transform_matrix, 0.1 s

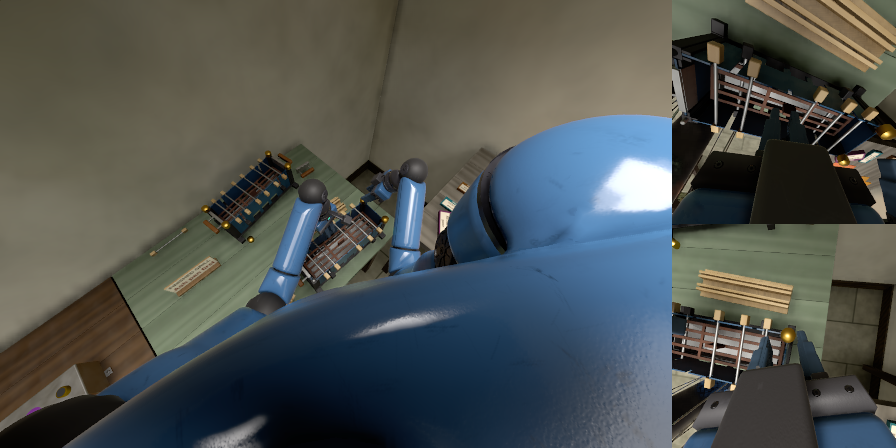R 448 -327 194, 40 30 -86, 59 -80 -1, 37. L 386 -137 168, -12 -11 -99, 48 -88 4, 14. Base. Camera 86 -27 890, 39 -18 -90, -42 -91 0
right matrix: 0.697 0.595 0.400 0.448 0.512 -0.804 0.303 -0.327 0.502 -0.007 -0.865 0.194; gripper: 0.037
left matrix: 0.868 0.482 -0.122 0.386 0.470 -0.875 -0.115 -0.137 -0.162 0.042 -0.986 0.168; gripper: 0.014
base: 0.000 0.000 0.000

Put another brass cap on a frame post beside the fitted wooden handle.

right matrix: 0.697 0.595 0.400 0.457 0.512 -0.804 0.304 -0.286 0.502 -0.007 -0.865 0.193
left matrix: 0.803 0.591 -0.082 0.409 0.578 -0.804 -0.138 -0.091 -0.147 0.063 -0.987 0.174
